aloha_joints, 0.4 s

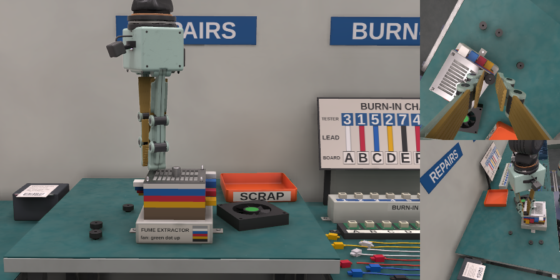R joints 29 45 100 0 35 -55, 732 -383 136, 0 0 -100, 45 -89 0, 27. Torso joints 163. Base. Camera 613 602 334, 1 -99 -17, -100 -1 0
[0.499, 0.788, 1.744, 0.001, 0.606, -0.964, 0.16, 0.163, 0.000, 0.000, 0.000]

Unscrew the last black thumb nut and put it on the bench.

[0.490, 0.797, 1.717, 0.001, 0.622, -0.956, 0.16, 0.163, 0.000, 0.000, 0.000]
